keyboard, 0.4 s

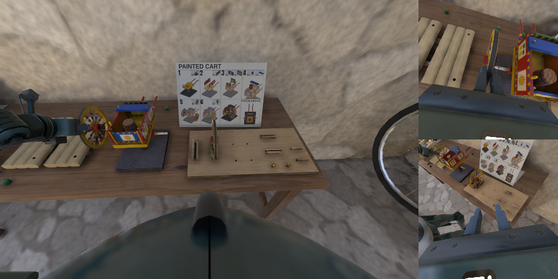R 392 170 216, -58 64 50, 65 -1 76, 30. L -435 368 385, -3 69 72, 100 0 5, 9. Base. Head 0 48. Camera 545, 0 74 67, 100 0 0

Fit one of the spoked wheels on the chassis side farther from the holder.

L> a2 f33 w1 x9
